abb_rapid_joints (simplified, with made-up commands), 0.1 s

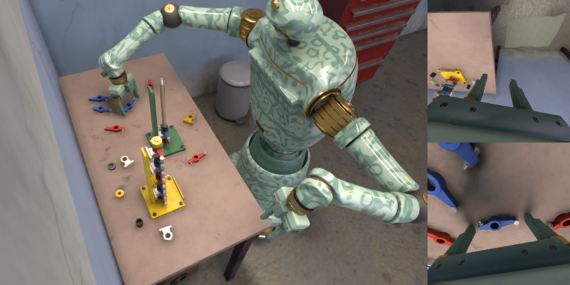R joints 103 43 -114 61 140 -87 -97, 591 -345 15, -16 19 -97, -71 -70 -2, 106. L joints 142 108 -116 138 110 -97 50, 403 403 178, 41 -8 -91, 21 98 1, 48. Torso joints 194. Base. Camera 759 621 1018, -32 -51 -80, -90 44 8
T_ROB_R: MoveAbsJ [102.6,42.7,-113.8,61.4,140.0,-86.7,-97.3], v10, fine, tool0;
T_ROB_R: g_MoveTo 106.2;
T_ROB_L: MoveAbsJ [142.0,107.8,-116.0,138.2,110.0,-96.8,49.8], v10, fine, tool0;
T_ROB_L: g_MoveTo 48.0;
Set_torso [193.6];
Set_base [0.0,0.0,0.0];

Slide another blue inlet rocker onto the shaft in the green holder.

T_ROB_R: MoveAbsJ [102.5,42.8,-113.8,61.4,140.0,-86.7,-97.4], v10, fine, tool0;
T_ROB_R: g_MoveTo 66.2;
Set_base [0.1,-0.1,0.0];
